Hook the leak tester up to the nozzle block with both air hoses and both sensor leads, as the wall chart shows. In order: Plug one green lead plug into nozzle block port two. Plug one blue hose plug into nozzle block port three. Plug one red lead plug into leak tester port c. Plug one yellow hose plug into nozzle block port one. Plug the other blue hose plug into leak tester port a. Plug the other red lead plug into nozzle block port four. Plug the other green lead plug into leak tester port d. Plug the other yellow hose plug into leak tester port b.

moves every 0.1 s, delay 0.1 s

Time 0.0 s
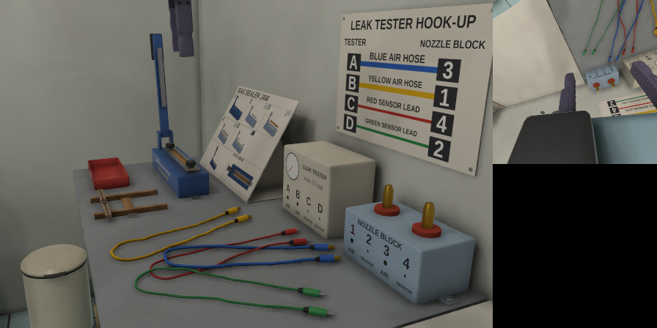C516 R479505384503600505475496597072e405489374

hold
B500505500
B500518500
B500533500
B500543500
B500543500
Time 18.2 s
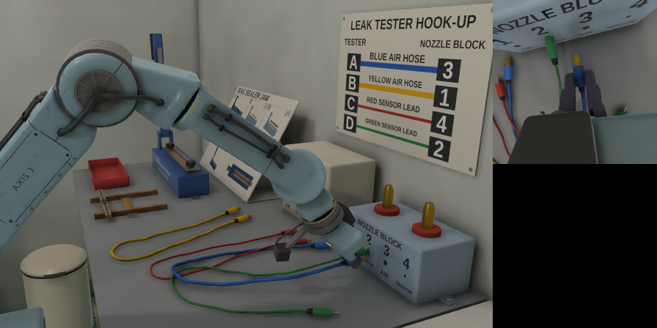C516 R543597430550584522539500408014e450514396

R500503499
hold
hold
R505498498
R510495496
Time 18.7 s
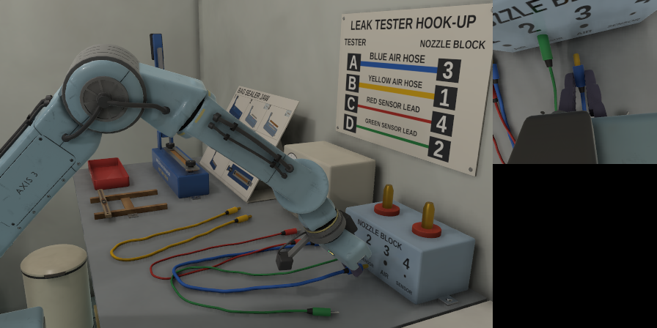C516 R543600429550584522540500408014e451515395

R512495496
R512496498
R511498500
R509500502
R507499503
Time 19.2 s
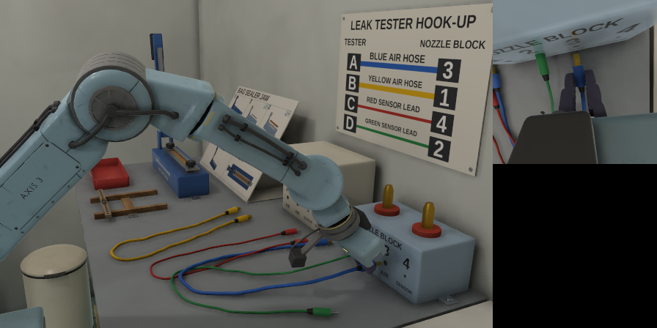C516 R549598428550584522540501408014e454518394

R507500503
R509500504
R510500506
R510499506
R509500505
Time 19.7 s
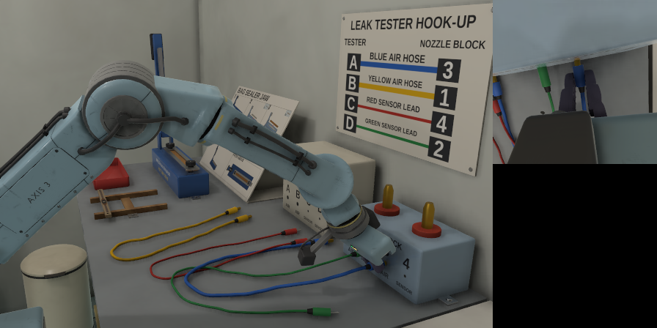C516 R553598430549584522539500408014e457521396

R509500505
R505500504
R501499502
R497499500
R496499500
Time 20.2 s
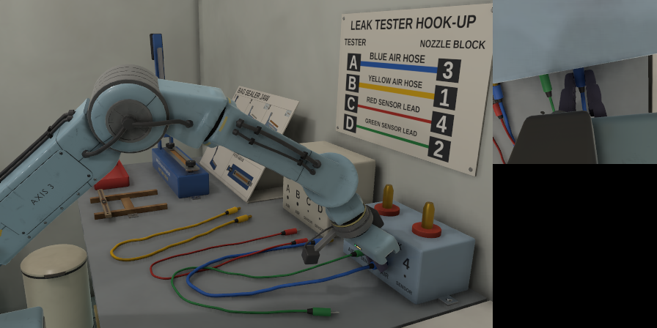C516 R554598430549584521539500408014e458522396

hold
hold
R497499500500500501512
hold
R497499500
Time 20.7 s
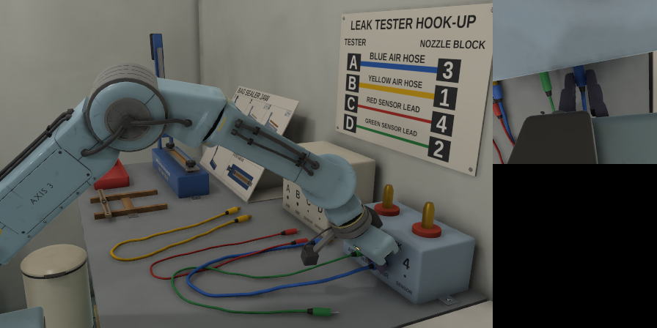C516 R554598430550584522540500408019e458521396

hold
R497496500
R493489499
R485481502
R477476509
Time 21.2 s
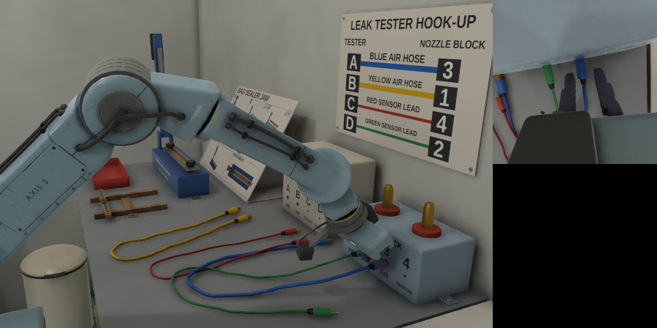C516 R551594430550584522540500408026e456519396

R472478520
R471487532
R471495540500500500500
R471499542
R471501542500501500500
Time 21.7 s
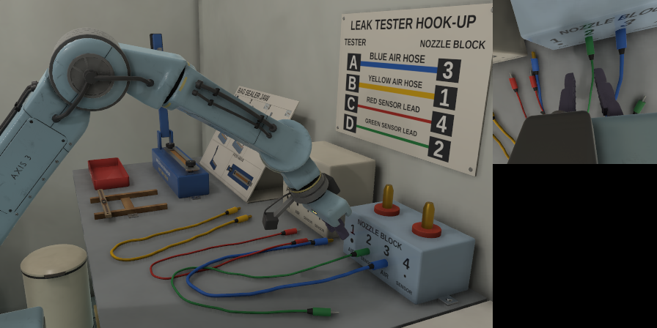C516 R536587445550584522540500408026e444509403

R471503543
R472504542
R471506542
R472507540
R473508539500500499500
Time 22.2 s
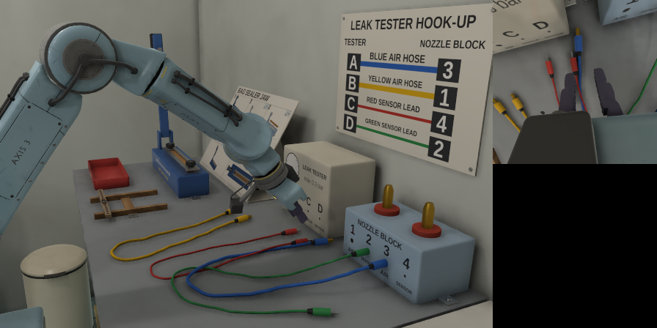C516 R521589467550584521539500408026e435506419

R477507533
R483506524
R490503514
R496501506
hold
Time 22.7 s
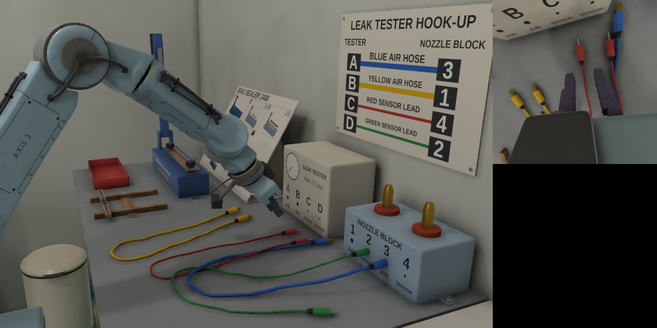C516 R511592480551583521539500408026e428507430

hold
R504506501
R508513503
R511519505
R512521505
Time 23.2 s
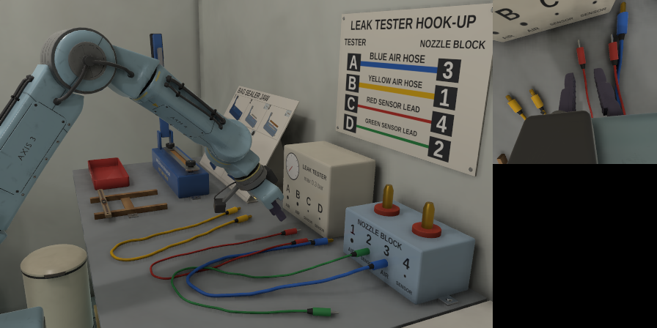C516 R513596481551583521539500408026e430508431

R512520504
R510516504
R508513504
R507511503
R504507501
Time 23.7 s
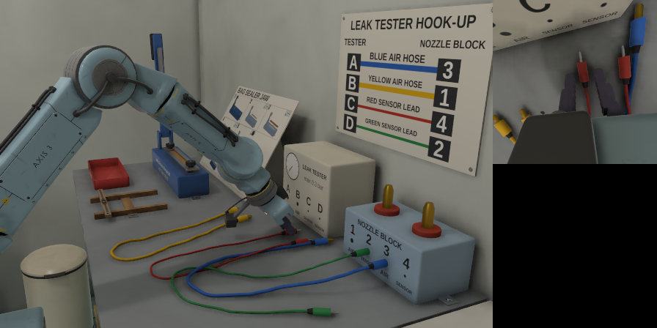C516 R519605484551583521539500408026e437515436

hold
hold
R500500500500499500474
hold
hold
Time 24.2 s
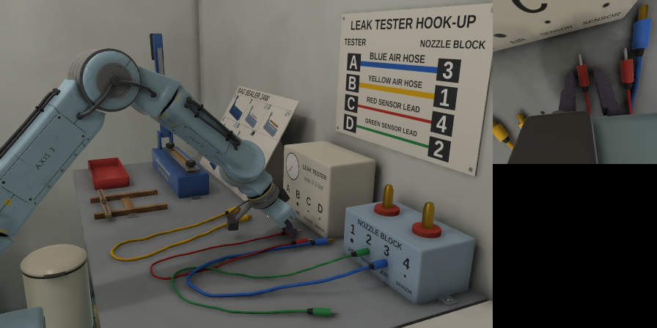C516 R520606484551583522539500408024e438516436

hold
hold
hold
R500496501
R499490502
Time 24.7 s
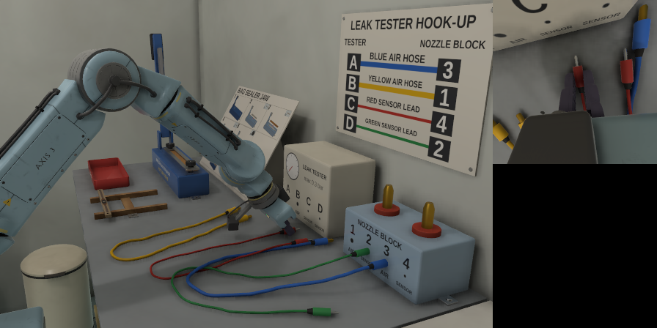C516 R520606484551583522539500408012e438516436

R497486506
R495484512
R495486515
R495492514
R497497510
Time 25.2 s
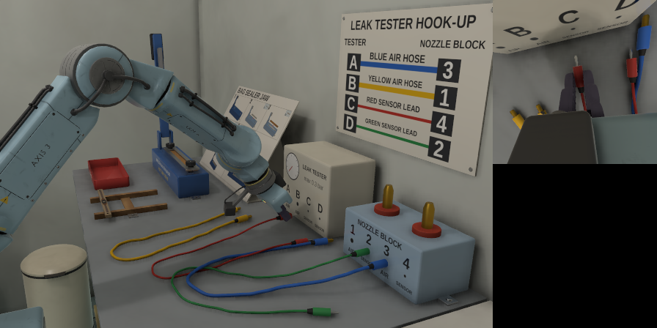C516 R518599489551583522539500408012e435514437

hold
R500501501
hold
hold
R505499498500500501500
